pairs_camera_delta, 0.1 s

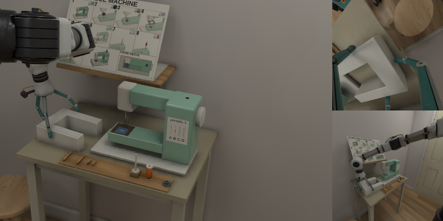R -461 56 1794, 13 87 47, -9 -46 88, 152, tips 0 -108 191, 24 14 199, -97 57 189. Base. Camera 1757, 6 -88 -47

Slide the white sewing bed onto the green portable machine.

position x=+0 y=+0 z=+0 grip=-17 thumb thumb_x=+0 thumb_y=+27 thumb_z=+9 index index_x=-28 index_y=-17 index_z=-12 middle middle_x=+38 middle_y=-25 middle_z=+12 | base forward=+0 left=+0 turn_left=+0.0
